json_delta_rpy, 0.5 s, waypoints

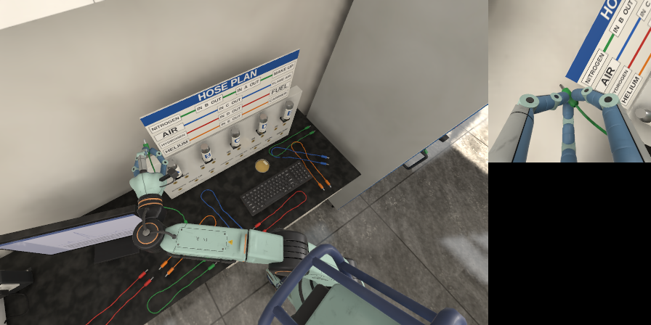R 601 368 642, 95 -30 -1, -1 1 -100, 8, tips 0 -10 142, 13 5 144, -12 4 144. Base. Camera 166 309 1216, 39 -26 -89, -54 -84 1

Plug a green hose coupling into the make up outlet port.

{"arm": {"position": {"x": -17.9, "y": -83.9, "z": -173.1}, "rotation": {"roll": 1.4, "pitch": 8.7, "yaw": -6.5}, "grip": 0.00, "thumb": {"thumb_x": 0.0, "thumb_y": 1.7, "thumb_z": -0.8}, "index": {"index_x": -12.8, "index_y": -2.3, "index_z": -6.8}, "middle": {"middle_x": 13.0, "middle_y": -2.0, "middle_z": -6.0}}, "base": {"forward": 0.1, "left": 0.1, "turn_left": 0.0}}
